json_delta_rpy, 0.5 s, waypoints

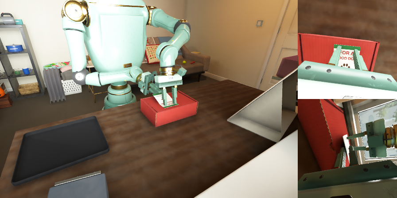R 478 -12 92, 98 4 -21, 21 -3 98, 12. L 571 -25 84, 25 -7 -97, -26 -96 0, 35. Base. Camera 1007 -458 404, -72 53 -45, 59 81 0

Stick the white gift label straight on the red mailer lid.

{"right": {"position": {"x": -64.6, "y": -23.0, "z": 9.2}, "rotation": {"roll": -0.2, "pitch": 0.0, "yaw": 0.0}, "grip": 0.27}, "left": {"position": {"x": 0.1, "y": 0.8, "z": -5.3}, "rotation": {"roll": 0.1, "pitch": 0.0, "yaw": 0.1}}, "base": {"forward": -0.1, "left": 0.0, "turn_left": 0.0}}
